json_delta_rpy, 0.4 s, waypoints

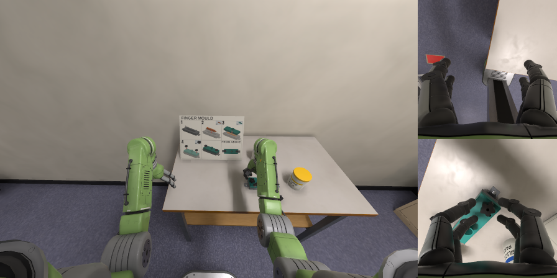R 551 -237 65, 0 0 -100, 76 65 0, 38, tips 18 -27 147, 18 27 147, -18 27 147, -18 -27 147. L 467 251 138, 0 0 -100, 16 -99 0, 126, tips 18 74 147, 18 -74 147, -18 -74 147, -18 74 147. Base. Camera 118 1 753, 74 1 -67, 2 -100 0

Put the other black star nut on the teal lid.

{"right": {"position": {"x": -43.9, "y": -42.7, "z": 36.3}, "rotation": {"roll": 0.0, "pitch": -0.1, "yaw": 21.6}, "grip": 0.35, "thumb": {"thumb_x": 0.0, "thumb_y": -3.1, "thumb_z": 0.0}, "index": {"index_x": 0.0, "index_y": 3.7, "index_z": -0.1}, "middle": {"middle_x": 0.0, "middle_y": 3.7, "middle_z": 0.3}, "ring": {"ring_x": 0.0, "ring_y": -3.2, "ring_z": -0.1}}, "left": {"position": {"x": -0.1, "y": 0.2, "z": 0.0}}}
